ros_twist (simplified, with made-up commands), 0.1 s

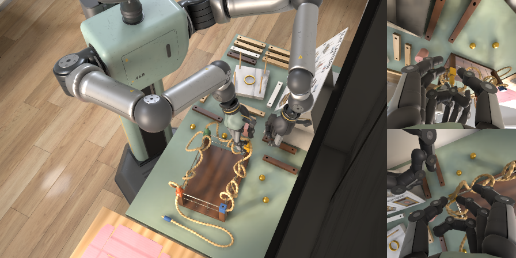R 438 172 166, 40 16 -90, 24 -97 -7, 15, tips 0 -17 144, 23 49 147, 0 16 147, -23 -21 97. L 484 239 168, -17 -24 -96, 80 -59 1, 23, tips 0 21 144, 23 -25 146, 0 -20 147, -23 22 97. Base. Camera 990 -337 1442, -46 25 -85, 56 83 -6

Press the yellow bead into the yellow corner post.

right_twist: {linear: {x: 0.009, y: 0.001, z: -0.001}, angular: {x: -0.40, y: 1.02, z: -0.49}}
right_gripper: {position: 0.015}
right_thumb: {thumb_x: 0.000, thumb_y: 0.000, thumb_z: 0.000}
right_index: {index_x: 0.000, index_y: 0.000, index_z: 0.000}
right_middle: {middle_x: 0.000, middle_y: 0.000, middle_z: 0.000}
right_ring: {ring_x: 0.000, ring_y: 0.000, ring_z: 0.000}
left_twist: {linear: {x: 0.004, y: 0.004, z: -0.002}, angular: {x: 0.00, y: 0.00, z: 0.00}}
left_gripper: {position: 0.023}
left_thumb: {thumb_x: 0.000, thumb_y: 0.000, thumb_z: 0.000}
left_index: {index_x: 0.000, index_y: 0.000, index_z: 0.000}
left_middle: {middle_x: 0.000, middle_y: 0.000, middle_z: 0.000}
left_ring: {ring_x: 0.000, ring_y: 0.000, ring_z: 0.000}
cmd_vel: {linear: {x: 0.000, y: 0.000}, angular: {z: 0.00}}
